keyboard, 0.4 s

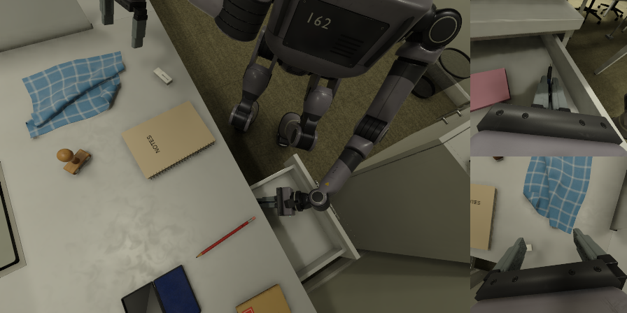R -239 470 491, -29 90 -32, -78 -3 62, 94. L 186 804 93, -83 56 1, 0 -1 100, 9. Camera 848, 11 94 32, 99 -12 0

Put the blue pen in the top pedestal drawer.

L> f8 x8
